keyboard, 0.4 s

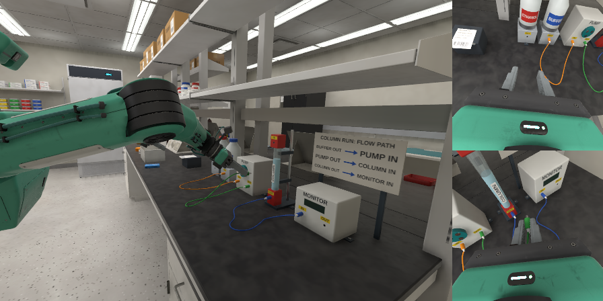R 70 213 751, 80 59 4, 5 0 -100, 12. L -359 200 1178, 79 53 29, 35 0 -94, 43. Base. Camera 1293, 0 18 98, 100 -2 0

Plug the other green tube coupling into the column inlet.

R> d21 r64 w20 q16 x12
